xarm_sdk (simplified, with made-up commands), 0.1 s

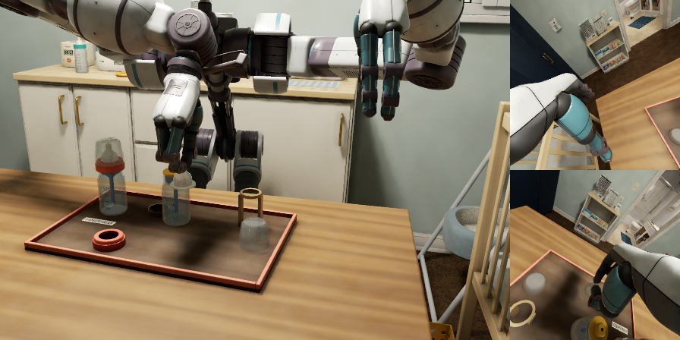R 784 80 143, 2 0 -100, 98 -17 2, 0, tips 24 43 133, 27 69 136, 9 55 82. L 861 391 304, 0 0 -100, -100 0 0, 119, tips 22 14 152, 30 -130 154, 6 -130 154. Camera 1589 299 436, -94 -10 -33, -11 99 2
right.set_servo_cartesian([784.4, 80.5, 142.8, 179.1, -0.2, 80.1])
right.set_gripper_position(0)
right.move_thumb(24.3, 42.6, 133.3)
right.move_index(27.3, 69.4, 135.9)
right.move_middle(8.9, 54.6, 82.4)
left.set_servo_cartesian([861.3, 390.6, 303.8, 180.0, -0.1, -90.0])
left.set_gripper_position(850)
left.move_thumb(21.5, 13.6, 151.9)
left.move_index(29.9, -129.6, 153.6)
left.move_middle(5.8, -130.1, 154.5)

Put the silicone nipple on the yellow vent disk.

right.set_servo_cartesian([748.4, 62.9, 170.8, 179.7, -0.2, 92.9])
right.move_thumb(25.2, 47.1, 131.2)
right.move_index(28.3, 64.9, 132.9)
right.move_middle(8.9, 55.7, 79.8)
left.set_servo_cartesian([860.8, 391.1, 304.2, 180.0, 0.0, -90.0])
